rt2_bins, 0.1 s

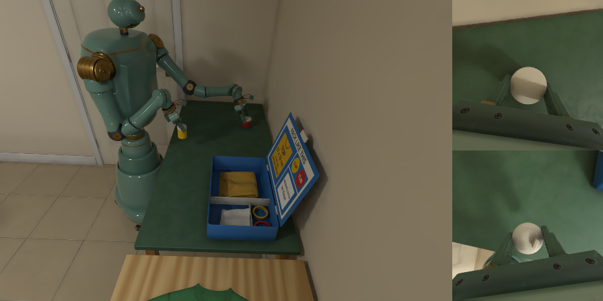R 354 -46 909, 34 28 -90, 62 -79 -1, 51. L 643 339 816, 46 -6 -88, -14 -99 0, 59. Base. Camera 860 -1077 1597, -19 78 -59, 96 27 5

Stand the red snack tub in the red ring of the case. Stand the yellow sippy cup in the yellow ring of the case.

0 128 128 128 128 128 128 152 128 128 129 128 128 128 140 128 128 128
